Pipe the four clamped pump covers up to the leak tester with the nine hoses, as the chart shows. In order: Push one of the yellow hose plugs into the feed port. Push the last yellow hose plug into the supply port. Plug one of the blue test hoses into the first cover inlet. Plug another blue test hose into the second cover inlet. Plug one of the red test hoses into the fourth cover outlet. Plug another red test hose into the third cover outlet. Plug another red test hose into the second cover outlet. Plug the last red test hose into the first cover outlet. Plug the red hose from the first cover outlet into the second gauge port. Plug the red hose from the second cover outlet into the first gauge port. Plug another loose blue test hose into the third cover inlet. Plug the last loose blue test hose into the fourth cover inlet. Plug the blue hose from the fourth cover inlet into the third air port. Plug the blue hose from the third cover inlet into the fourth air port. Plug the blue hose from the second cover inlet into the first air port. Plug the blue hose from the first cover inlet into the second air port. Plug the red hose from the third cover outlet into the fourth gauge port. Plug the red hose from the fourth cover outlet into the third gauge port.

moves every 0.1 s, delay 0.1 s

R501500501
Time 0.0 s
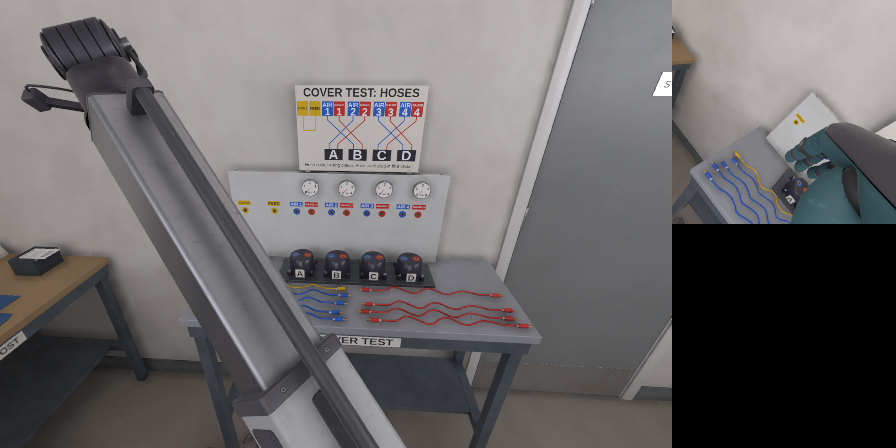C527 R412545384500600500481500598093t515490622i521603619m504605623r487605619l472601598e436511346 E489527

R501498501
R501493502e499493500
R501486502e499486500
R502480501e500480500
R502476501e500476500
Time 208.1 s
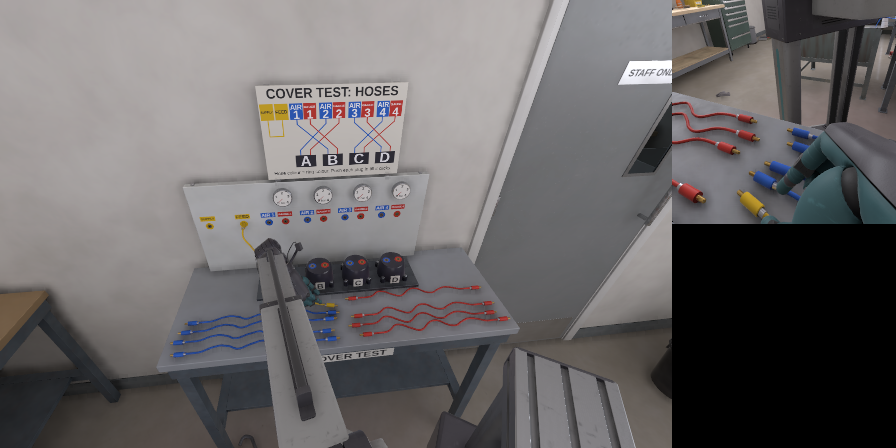C535 R483696425559577524525511404008t515529622i515567623m506536587r492531578l481532571e451651415 E436535

R516516502497503499500
R513516502497502500500
R509513501
R504511500499501500500
R503510499
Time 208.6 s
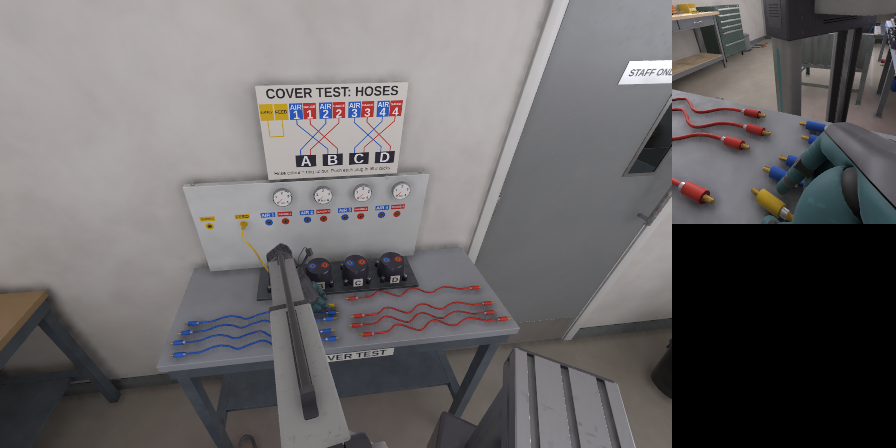C535 R490704425560577519522507403008t515529622i515567623m506536587r492531578l481532571e457659419 E436535

hold
R500502500
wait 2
R500501501500500499500t500504500i500497500
R500501501501500498500t500506500i500496499
Ri500495499
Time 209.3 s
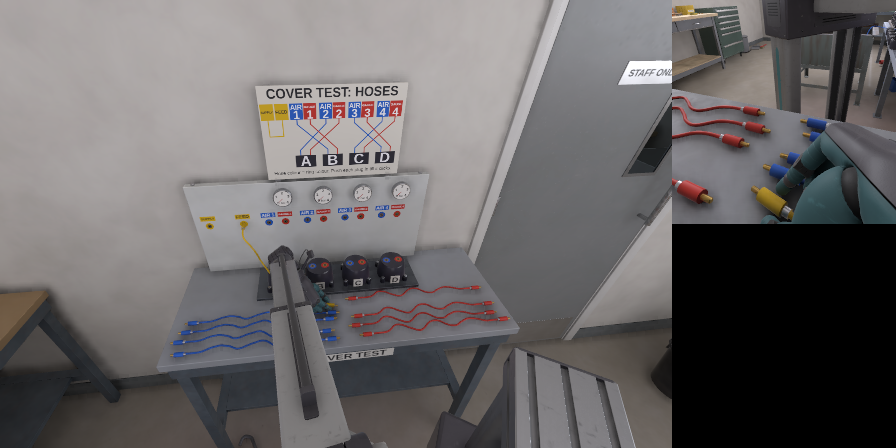C535 R491706425561577518521506402007t515529622i516565623m506536587r492531578l481532571e458661420 E436535

Rt499505500
R498501500t500505500i500502501
R499502500t499505500i499507501
R499502500t500512495i501494499m500500499r500499498l501500499
Rt501526488i503478493m500498496r500499496l502499496
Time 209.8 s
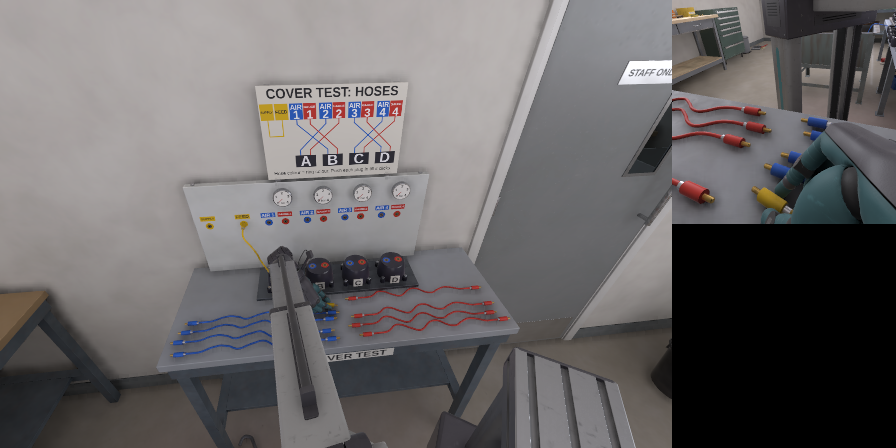C535 R491706425562576519521507402000t517535623i516562622m506536587r492531578l481532571e458662420 E436535

Rt504535481i506467486
Ri506467486m500498496r500499496l502499496
Rt504532482m500498496r500499496l502499496
Rm500498496r500499496
Rm500499496r500499496l501500496
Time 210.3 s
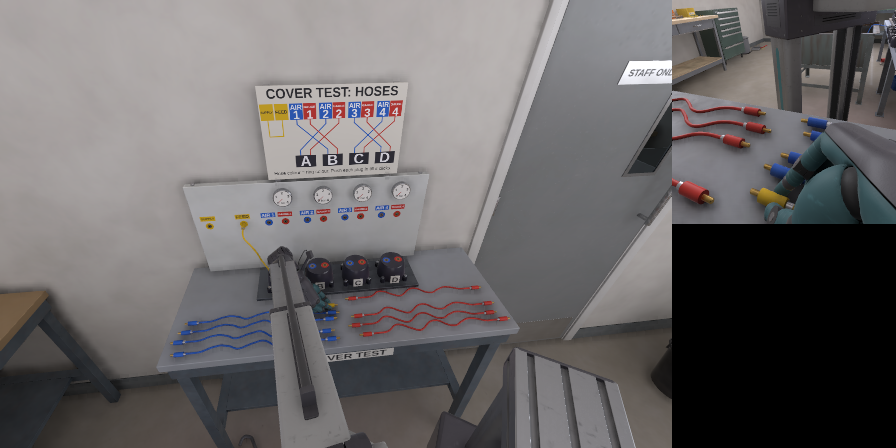C535 R491706425562576518521506402000t516539621i516561622m506535583r492530574l483531566e458662420 E436535

Rm501499496r500499496l501500496
Rm501499496r500499496l502499503
Rl502499503
hold
Rl501500504
hold
Rl501500504
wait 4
R499491500501499500500
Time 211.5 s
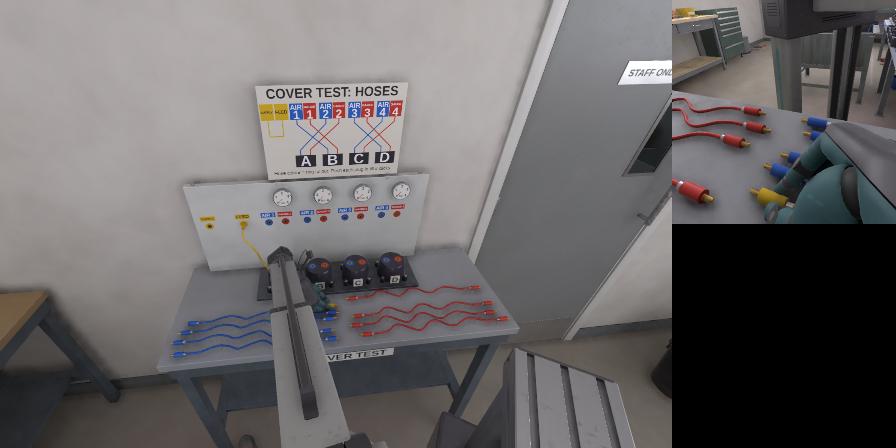C535 R491706425562576519521507402000t516540621i516561622m507533578r493529570l483528565e458662420 E436535

R498479500502498501500
R496468498503496502500
R492463497504494503500
R483458495507491505500
R475454494509487507500
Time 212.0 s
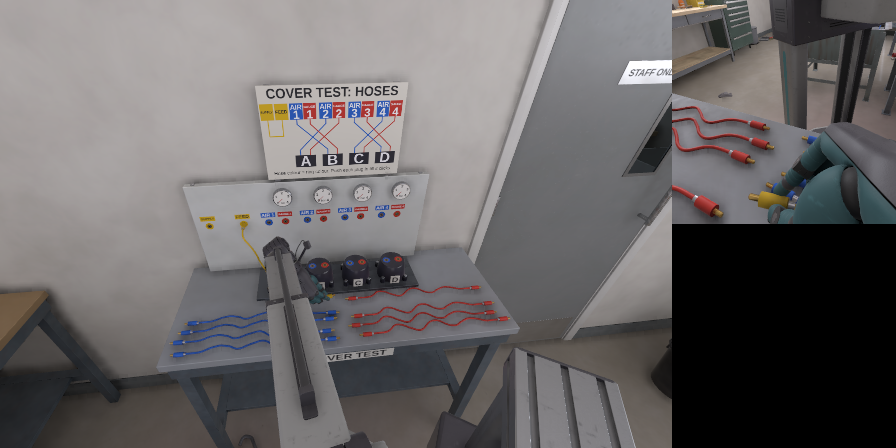C535 R489692425557577527527513405000t513540621i517561622m507533577r493529570l483528565e457650415 E436535

R471451493510484508500
R469450493510483508500
R469450493510482508500
R468452493510482508500
R462457494510481507500
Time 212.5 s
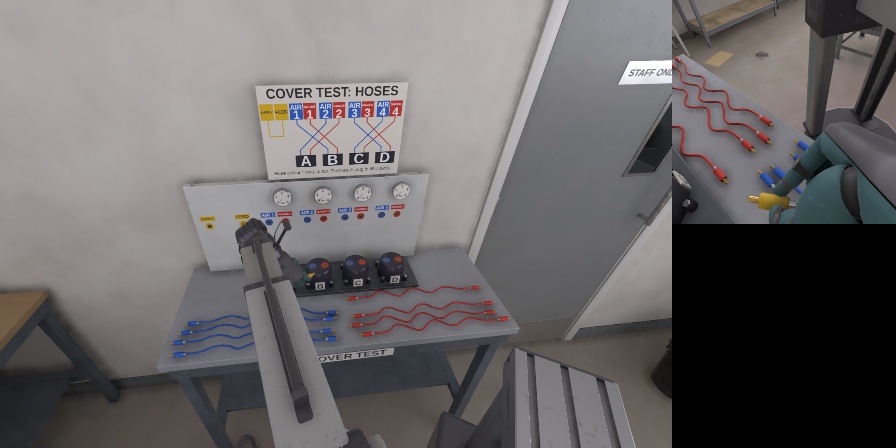C535 R473666422533577555550535421000t512540621i517560622m507533577r493529570l483528565e449623395 E436535

R456463496509480506500
R451468498508479505500
R449472499507479505500
R448473500506479504500
R449473500506480504500
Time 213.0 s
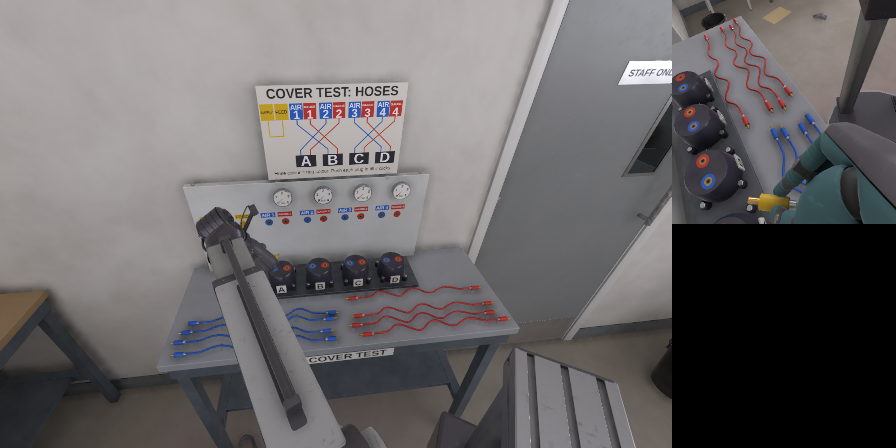C535 R450649421505570571568550446000t511540621i517560622m507533577r493529570l483528565e438605378 E436535

R448474499506480504500
R448475501506481503500
R449484509505482502500
R451495517503483500500
R454507526501485499500
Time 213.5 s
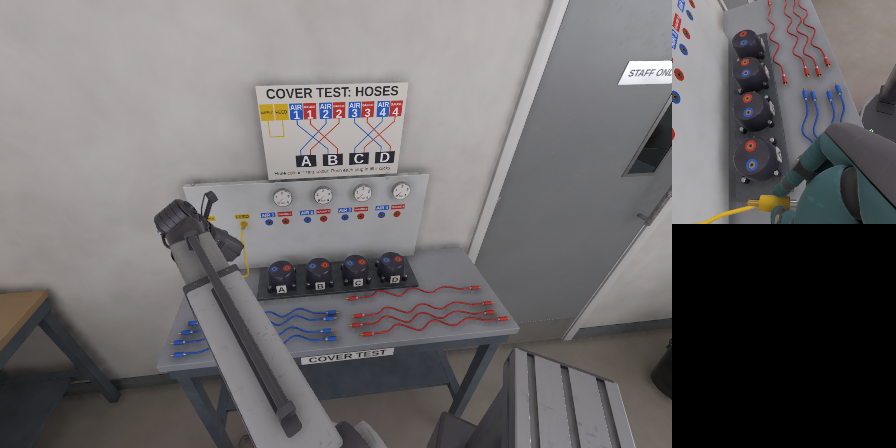C535 R422636423476562574579557477000t510540621i517560622m507533577r493529570l483528565e425596370 E436535

R458515532499487498500
R459519535499488497500
R459519534499488497500
R461519534500488497500
R465519534500489498500
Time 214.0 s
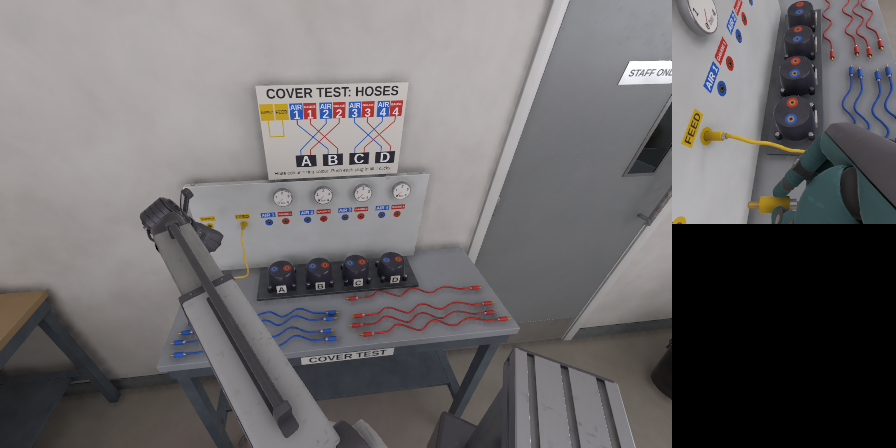C535 R397643439461564566585553499000t509540621i517559622m507534577r493529570l483528565e409601383 E436535

R474518532500492498500
R484518529499494498500
R492515525499496498500
R496512521500497499500
R498507512
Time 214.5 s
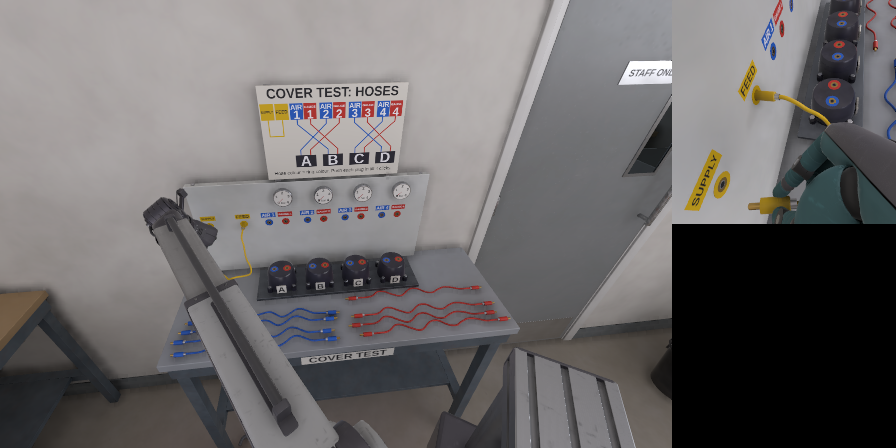C535 R387651454455566560586550509000t509540621i517559622m507534577r493529570l483528565e400608398 E436535

R500503504
hold
hold
hold
hold
R500500501
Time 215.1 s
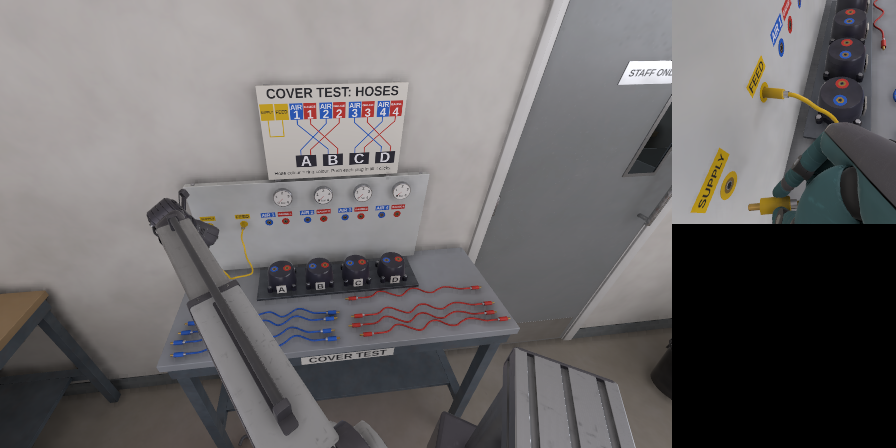C535 R386653456455566560586550510000t508540621i517559622m507534577r493529570l483528565e400610401 E436535

hold
hold
R500500500
hold
hold
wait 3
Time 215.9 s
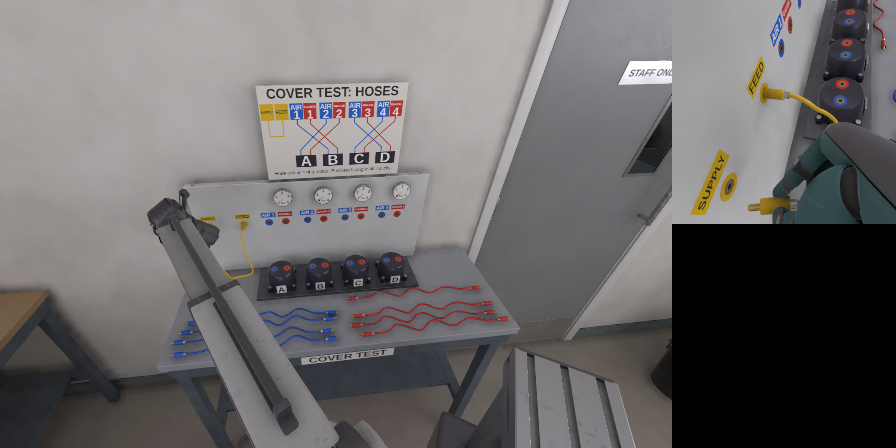C535 R387653456455566560586550510000t508540621i517559622m507534577r493529570l483528565e400610401 E436535

R499500501498502500500
R500499501497503501500
R500499502496504502500
R500499502496505502500
R499499501496505501500
R500499501497505501500
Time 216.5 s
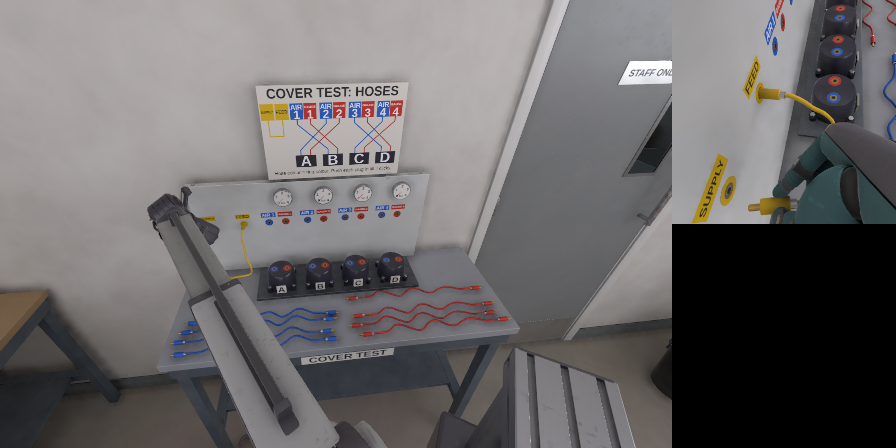C535 R387652457457568559585552502000t508540621i517559622m507534577r493529570l483528565e399608404 E436535

R500499502497504501500
R500499502496504501500
R499499501496505501500
R499499501496505501500
R500499502496504501500
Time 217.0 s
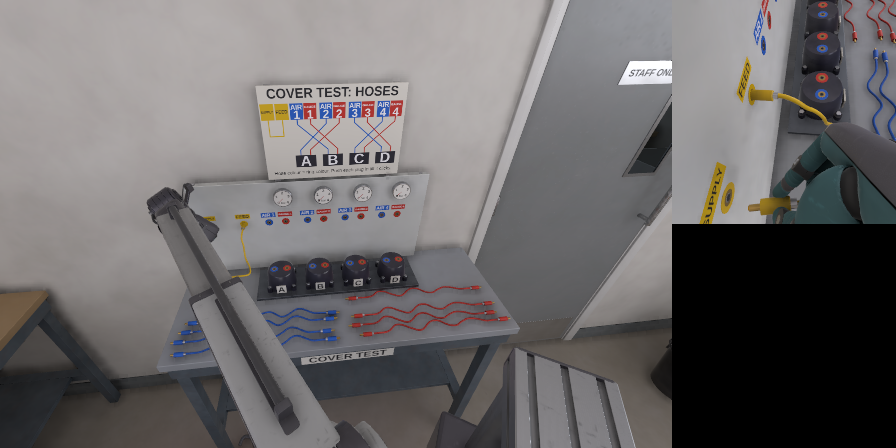C535 R387652457460571558584553493000t508540621i517559622m507534577r493529570l483528565e397606408 E436535

R500499502497504501500
R499499502497505501500
R499499501496505501500
R500499502496504501500
R500499502497504501500
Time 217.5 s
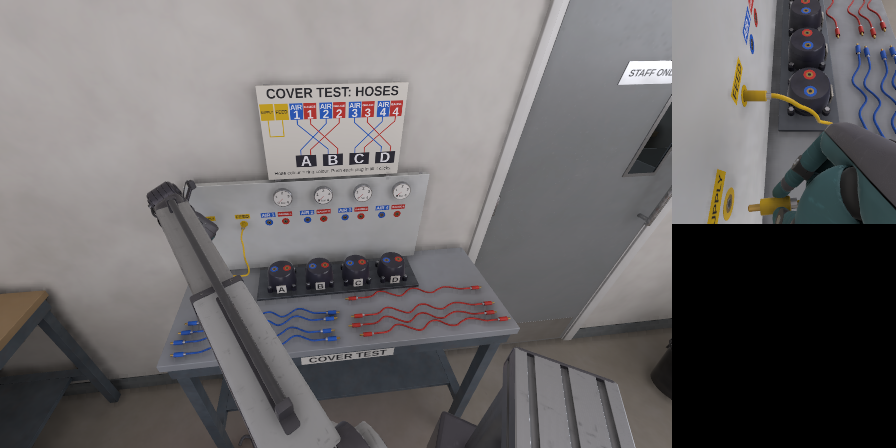C535 R387652458464574557582554481000t508540621i517559622m507534576r493529570l483528565e396604412 E436535

hold
R499499500499501500500
hold
hold
R500501504502501500500
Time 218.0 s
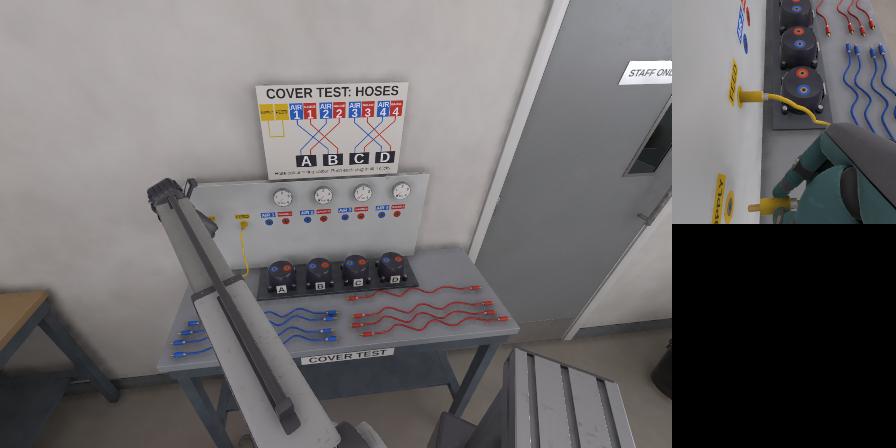C535 R387651458466576556581554476000t508540621i517559622m507534576r493529570l483528565e395602414 E436535

R499501508503502500500
R498501510503502500500
R498501510502502501500
R499501508
R499500506501500500500
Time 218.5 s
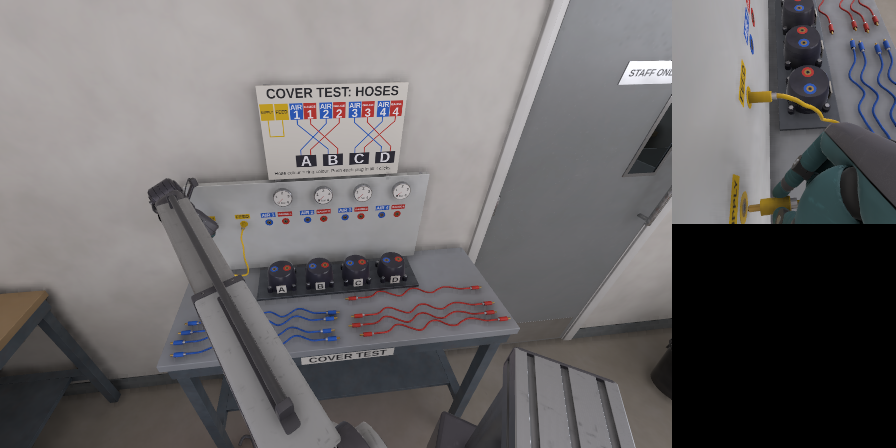C535 R387652462467574559580555476000t508540621i517559622m507534576r493529570l483528565e395604416 E436535

hold
hold
hold
hold
hold
hold
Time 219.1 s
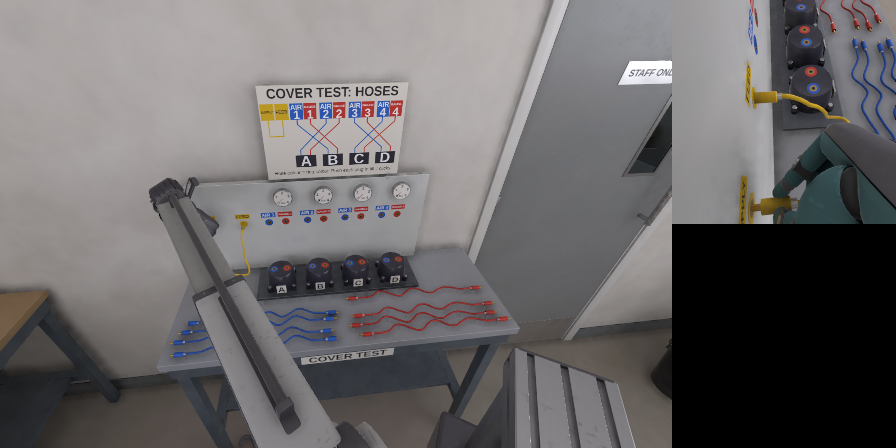C535 R387652464467573560580555477000t508540621i517559622m507534576r493529570l483528565e394604417 E436535

R499500503
R498500504
R498500505
R498500505
R497501506
R497501507
